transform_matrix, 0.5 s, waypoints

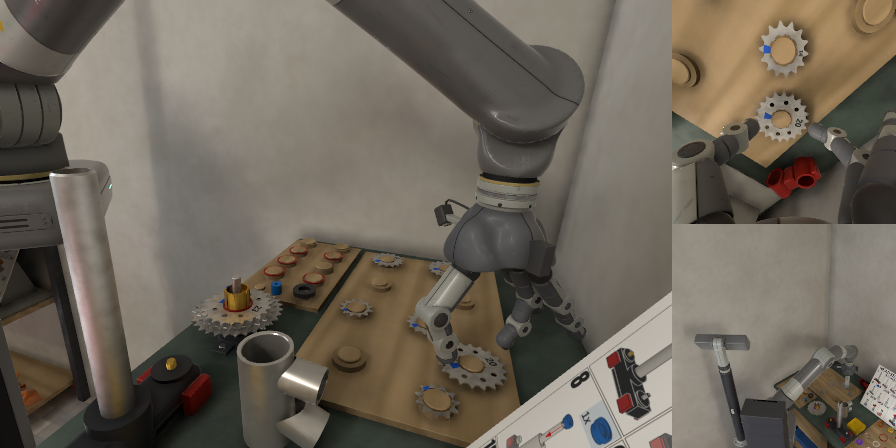R 588 -422 51, 0 0 -100, 99 -10 0, 65, tips 0 -45 171, 30 125 157, 0 43 173, -30 124 157. Camera 259 -678 320, 42 85 -31, 90 -44 4
matrix: 0.100 0.995 0.000 0.588 0.995 -0.100 0.002 -0.422 0.002 0.000 -1.000 0.051; gripper: 0.065; thumb: 0.000 -0.045 0.171; index: 0.030 0.125 0.157; middle: 0.000 0.043 0.173; ring: -0.030 0.124 0.157

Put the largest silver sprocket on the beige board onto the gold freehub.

matrix: 0.100 0.995 -0.001 0.587 0.995 -0.100 0.002 -0.420 0.002 -0.001 -1.000 0.030; gripper: 0.066; middle: 0.000 0.044 0.173
